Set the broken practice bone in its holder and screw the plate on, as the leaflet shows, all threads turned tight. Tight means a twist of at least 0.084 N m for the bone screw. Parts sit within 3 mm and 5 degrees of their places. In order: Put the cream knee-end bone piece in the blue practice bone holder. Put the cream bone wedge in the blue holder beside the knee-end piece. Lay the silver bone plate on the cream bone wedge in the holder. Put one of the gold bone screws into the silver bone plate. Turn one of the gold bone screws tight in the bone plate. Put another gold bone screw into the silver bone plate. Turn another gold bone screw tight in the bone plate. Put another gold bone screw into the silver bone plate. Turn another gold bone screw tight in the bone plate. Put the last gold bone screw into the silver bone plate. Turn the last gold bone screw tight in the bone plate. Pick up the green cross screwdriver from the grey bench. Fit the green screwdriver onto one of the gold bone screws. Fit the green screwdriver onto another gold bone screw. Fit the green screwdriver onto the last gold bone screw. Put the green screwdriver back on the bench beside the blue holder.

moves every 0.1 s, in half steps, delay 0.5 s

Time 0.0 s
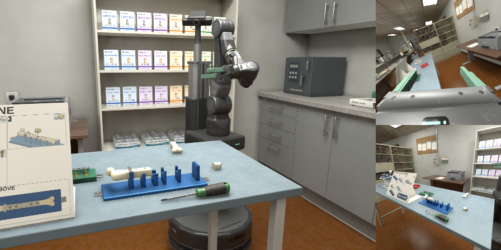C512 R519515601402507481483526595110e549456678

hold
B500498500
B500495499
B500489498
B500483498
B500477497
B500472496
B500467495
B500462495
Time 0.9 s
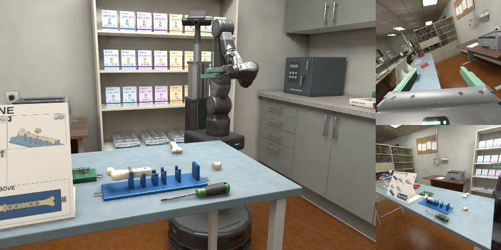C512 R517515600402507481483526595110e547456677

B500458494
B500453493
B500449493
B499445492
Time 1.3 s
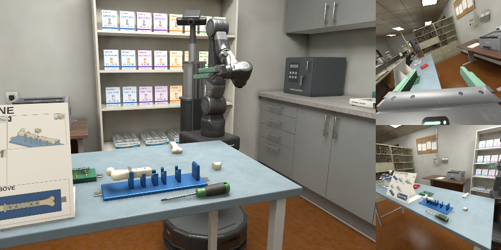C512 R506515594402507482484526595110e537456671

B499441492
B500438491
B500435491
B499433490
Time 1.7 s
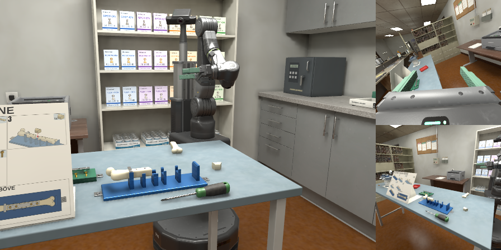C512 R487515583402507484486526595110e519456660

B499431490
B500429490
R500500500 B500428490
B499427490
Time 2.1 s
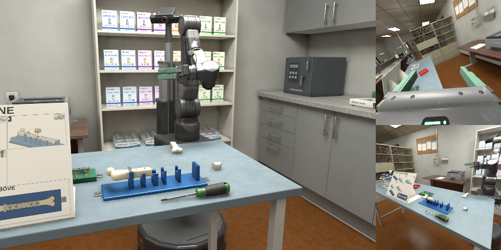C512 R464515572401507486488526596110e502456650

B499427490
B499427490
B500427489
B500428489
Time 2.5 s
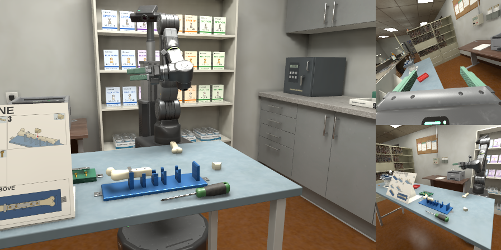C512 R430515556401507490492526596110e468456631

B500430490
B499432491
B499433491
B499436491
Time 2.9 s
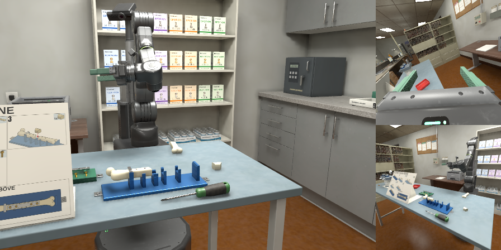C512 R398515543401507493495526596110e438456616

B500439491
B500442492
B500446492
B499450493
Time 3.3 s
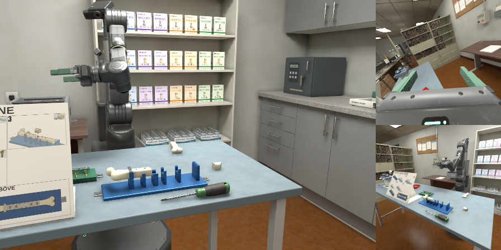C512 R372515533400507495497526596110e417456606

B499454493
B500458494
B500463495
B500469496
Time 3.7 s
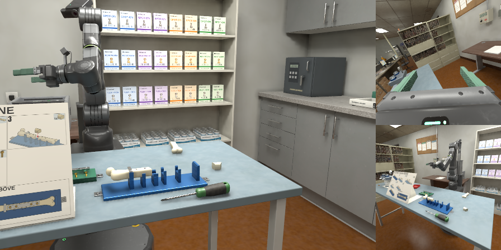C512 R345515523400507498500526596110e391456595

B500474496
B500479497
B500484498
B500490499
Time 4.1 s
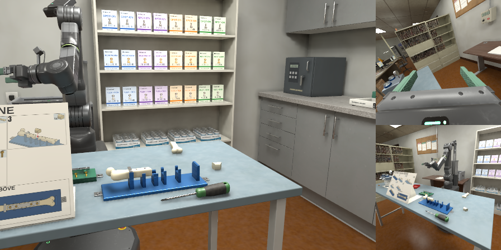C512 R325515517400507500502526596110e372456588

hold
hold
hold
hold
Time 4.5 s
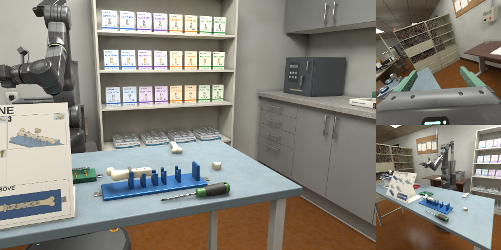C512 R313515513400507501503526596110e359456583

hold
R522502508493496495500
R548506514484490491497
R571510524475486487500
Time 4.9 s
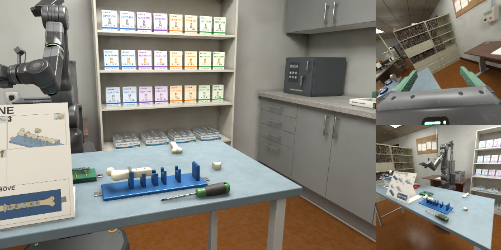C512 R312515513400507501503526596110e358456582

R588512528468484482491
R598516530465484479500
R603518531466484475488
R605518531466484473500
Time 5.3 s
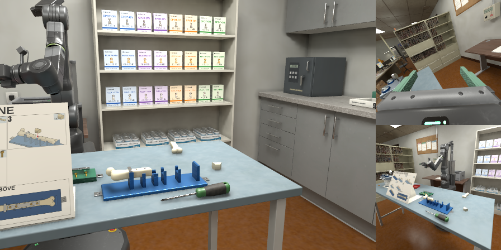C512 R317516514401510497500532595110e357456586

R607518530467486470496
R607520530469488470500
R609522530471490469495
R609522530473492467500
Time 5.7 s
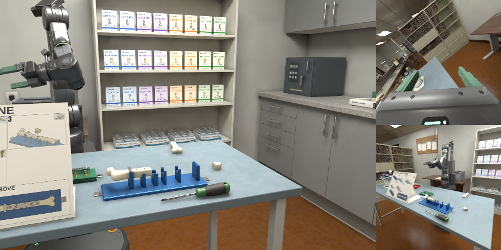C512 R338519521405522480495555583097e351456594

R609524530474492465497
R609524532476494464500
R609524532478496462496
R611526532480496461500
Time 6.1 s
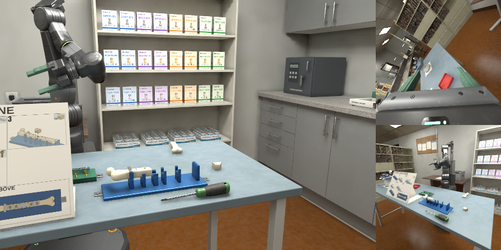C512 R361523527414535464502574567088e347456592

R609528532481496461496
R609528530483498461500
R611528530485500460496
R611532532489502459500
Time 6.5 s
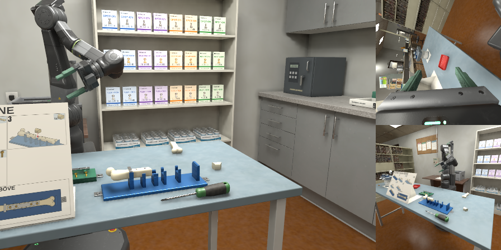C512 R382528534425547453517582555081e350456588

R611534532492502461496
R609534530492502461500
R608536528494504460496
R608538528498504460500
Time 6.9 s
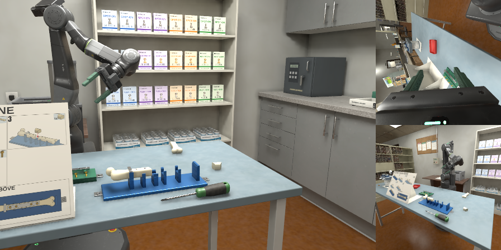C512 R406533541442558444539581543073e360456587

R608542528500506459495
R606544529501506459500
R604548527504508460500
R602552525506508462500
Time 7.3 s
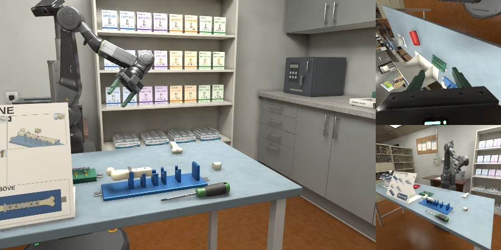C512 R430541548459568440562569537065e372457588

R601558523509508463500
R596566520511510465500
R589572516513512465497
R575578507513512466500
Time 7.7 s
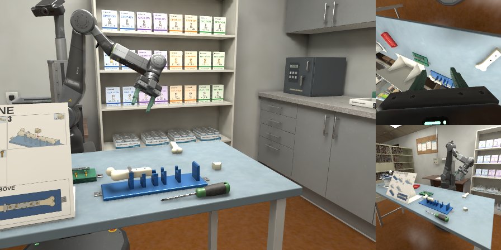C512 R456551555480579442583545533060e388460591

R558582502514510470500
R538572496513508477497
R519556492511508483497
R507532492506504491500
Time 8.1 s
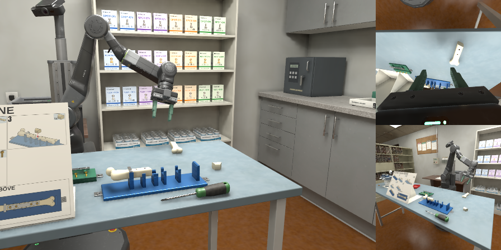C512 R477565560497586448594520528060e402465593

R502510498
hold
hold
hold
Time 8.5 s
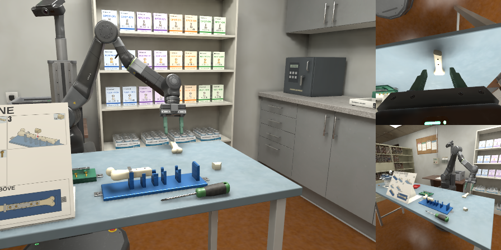C512 R486579560507589455597503523057e409469593

hold
hold
hold
R498498498
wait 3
R498502498
R497506497
R497508495
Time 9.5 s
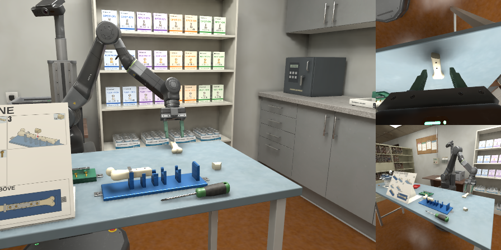C512 R486582560510590457598500522057e411470592

R497510495
R497510497
R497508497502502500500
R497508497
R497510497
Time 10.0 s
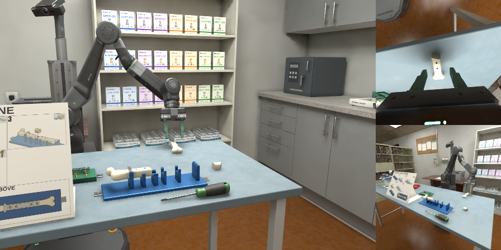C512 R486583559510590457598500522057e412471592

R497510497500500500496
R497508497
R497510497
R499510496
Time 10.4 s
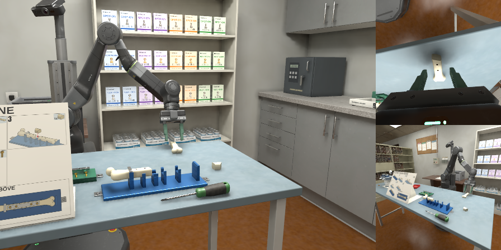C512 R486585558509590458598500521057e413471591

R500510498500500500494
R500510498
R499510496500500500495
R499510496
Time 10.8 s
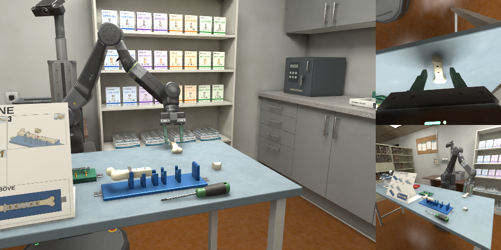C512 R486588557509590458598500521054e414472591

R497510497
R498506498
hold
hold
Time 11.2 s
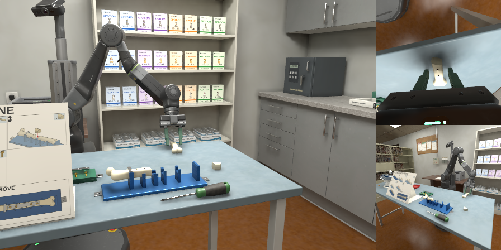C512 R486591557509590458598500521043e416473591

R498498498500500500476
hold
hold
R498500500
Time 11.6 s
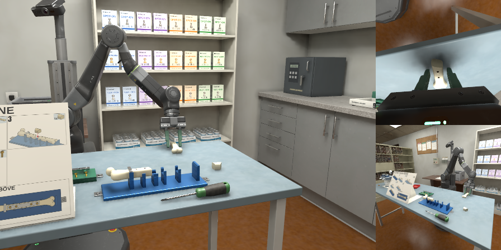C512 R486592557509590457598500521043e417474591

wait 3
R500484498500494498500
R501462494500488498492
R500444473500478500500
R501436449500466500500
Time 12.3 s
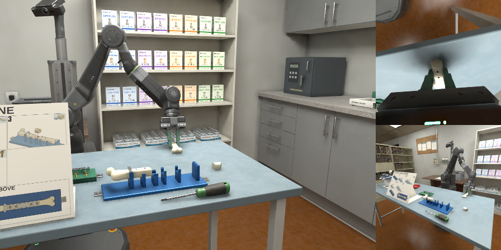C512 R486592557509590457598500521024e417474591

R503440426500456500500
R502450414500454500500
R503462409498454500500
R502470412498456498500
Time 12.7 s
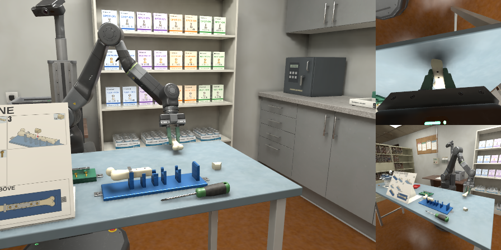C512 R486587555512590458596500527024e414472590

R501474418498460498500
R500478422498462500500
R501482426498464500500
R501486426500464500500
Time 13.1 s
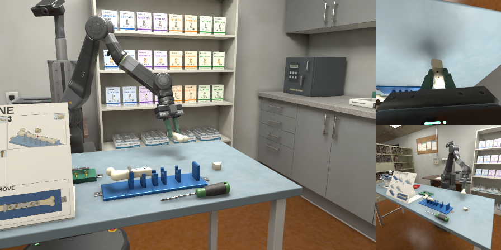C512 R487575539525590465582500557024e404466583

R500486424500464500500
R498486423498462500500
R497488419498460500500
R498492415500458500500
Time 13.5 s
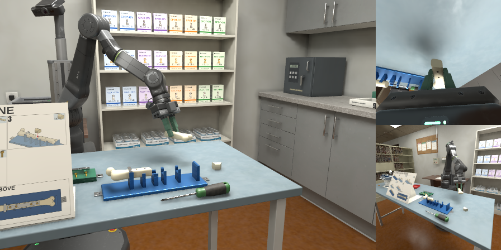C512 R487570519535590474559500581024e400466573

R498494406500456500500
R497496400498452498500
R497500398498450498500
R497504398500450500500
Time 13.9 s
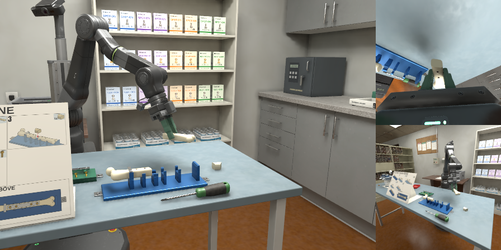C512 R488568502541590485534500594024e402468562

R497512409500454500500
R496522423498460498500
R495526450498472498500
R497530476500484498500
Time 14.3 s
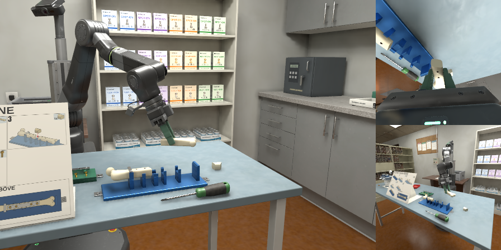C512 R488567480544590500499500600024e407477545

R499520494
R498508500500498500500
hold
hold
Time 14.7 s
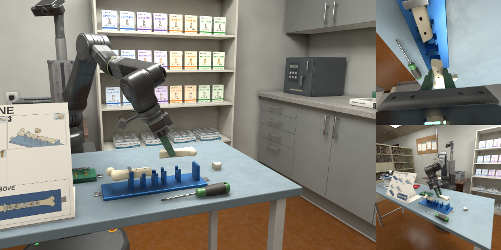C512 R488571464542590512471500596024e411488532

hold
hold
R498496502
R497496505
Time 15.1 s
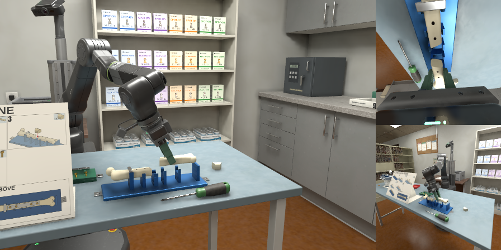C512 R487575462541590515467500594024e413493528

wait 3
R496504499498500500500
R494514499
R494522499
R496524499
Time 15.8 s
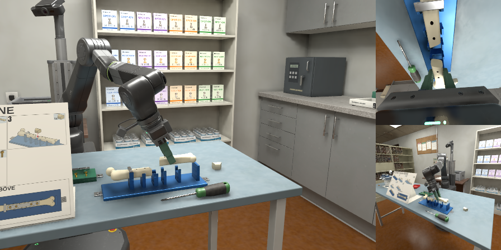C512 R487575463541590515467500594024e413493528

R498520500
R498516502
R500508502
R503500503
hold
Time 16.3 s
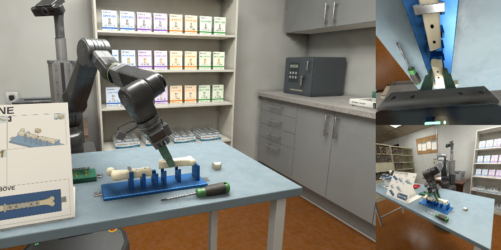C512 R487579462541590514467501594024e414494527

hold
R500498502500500498512
hold
hold
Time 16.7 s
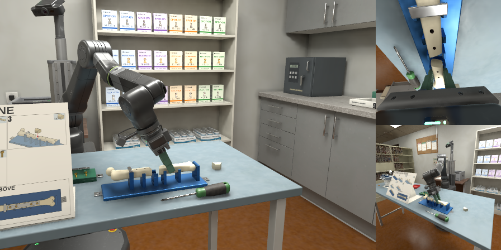C512 R487582462541590514467500594024e414494527

R498498502500500500500
R498488500
R498468500
R508454510500504500503
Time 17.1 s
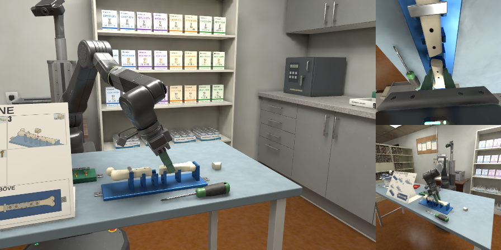C512 R487582462541590514467501594027e414494527

R525452530500508498500
R545462548502510498505
R560478563501512496500
R572492571501512496505
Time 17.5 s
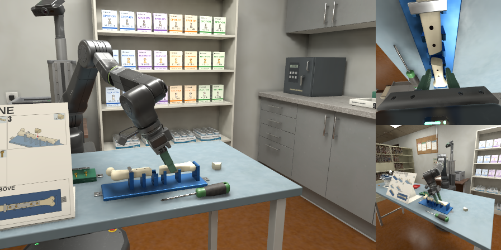C512 R488580463541590514467501594036e414494527

R575500574501512496500
R575510572501514496505
R572520571501514496500
R567530564501512496500
